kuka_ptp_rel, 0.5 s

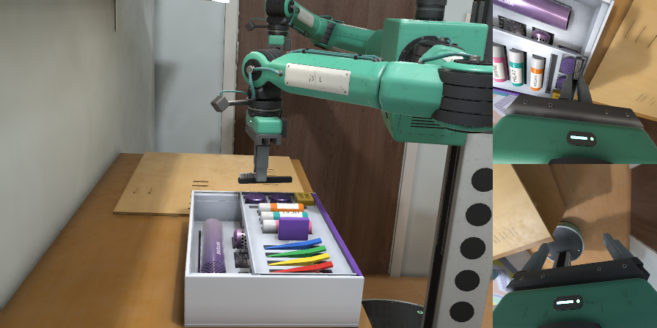R joints 96 58 -77 123 -77 103 -112, 458 -252 242, 0 0 -100, 0 -100 0, 110. L joints 98 89 -98 121 90 -90 51, 427 468 127, 0 0 -100, 32 -95 0, 11. Torso joints 572. Base. Camera 338 1508 448, 11 -95 -28, -99 -12 5

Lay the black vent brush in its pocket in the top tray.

R: PTP_REL {A1 -0.02, A2 -0.04, A3 -0.02, A4 -0.05, A5 -0.02, A6 0.00, A7 -0.02}
L: PTP_REL {A1 -1.98, A2 6.31, A3 -0.08, A4 0.06, A5 -1.68, A6 1.37, A7 -11.91}
L: GRIP(8.6)
